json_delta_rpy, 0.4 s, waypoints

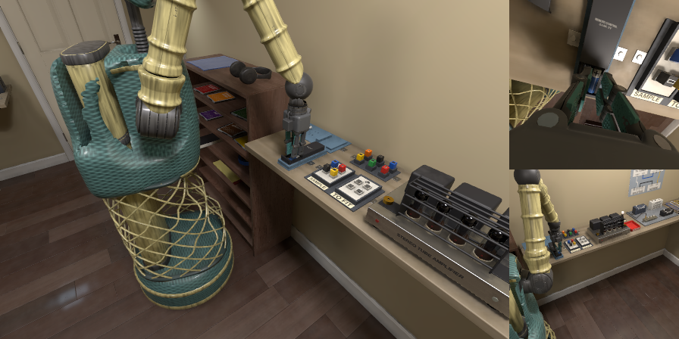R 514 -313 59, 0 0 -100, 33 -94 0, 19. Base. Camera 176 -1065 548, 20 79 -58, 97 -26 -2

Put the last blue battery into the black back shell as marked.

{"arm": {"position": {"x": 80.2, "y": 115.7, "z": 13.1}, "grip": 0.26}, "base": {"forward": -0.1, "left": 0.0, "turn_left": 0.0}}
